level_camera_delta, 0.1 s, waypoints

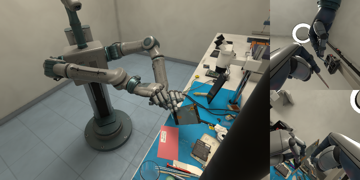R 94 383 362, 54 72 -43, 66 -69 -31, 0, tips 13 44 121, 17 52 120, 6 33 70, -8 29 64, -17 31 56. L 124 415 367, 8 1 -100, 5 100 1, 0, tips -1 -53 115, 19 -36 113, 8 -57 124, -8 -29 64, -17 -31 56. Camera 582, -4 63 77, 100 7 0

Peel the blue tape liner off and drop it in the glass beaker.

R500498500504501501500t506524487i502487494m501500501r500500499l501500501 L500499501500501500500t517494500i503491505m497514494r500499501l501500504
